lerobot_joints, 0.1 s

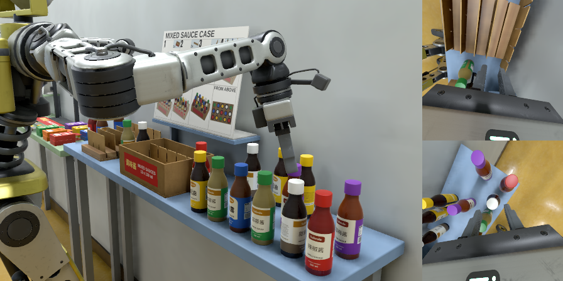R joints 130 104 -120 101 -108 89 -136, 336 -578 187, 18 -19 -97, -71 -70 0, 50. L joints 99 59 -99 105 -91 82 -44, 458 270 188, 12 -1 -99, 99 -1 12, 26. Torso joints 429. Base. Camera -213 -1031 390, 61 76 -23, 78 -62 0
{"right_j1.pos": 129.8, "right_j2.pos": 103.8, "right_j3.pos": -120.3, "right_j4.pos": 101.2, "right_j5.pos": -107.7, "right_j6.pos": 89.4, "right_j7.pos": -136.3, "right_grip.pos": 45, "left_j1.pos": 98.7, "left_j2.pos": 58.7, "left_j3.pos": -98.8, "left_j4.pos": 105.4, "left_j5.pos": -90.7, "left_j6.pos": 82.4, "left_j7.pos": -43.6, "left_grip.pos": 23, "t1.pos": 429.4, "forward.pos": 0.0, "left.pos": 0.0, "turn_left.pos": 0.0}

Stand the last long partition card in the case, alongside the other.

{"right_j1.pos": 129.8, "right_j2.pos": 103.7, "right_j3.pos": -120.4, "right_j4.pos": 101.1, "right_j5.pos": -107.7, "right_j6.pos": 89.3, "right_j7.pos": -136.2, "right_grip.pos": 45, "left_j1.pos": 97.1, "left_j2.pos": 59.4, "left_j3.pos": -98.6, "left_j4.pos": 96.9, "left_j5.pos": -91.3, "left_j6.pos": 81.0, "left_j7.pos": -52.7, "left_grip.pos": 23, "t1.pos": 429.3, "forward.pos": -0.1, "left.pos": 0.1, "turn_left.pos": 0.0}
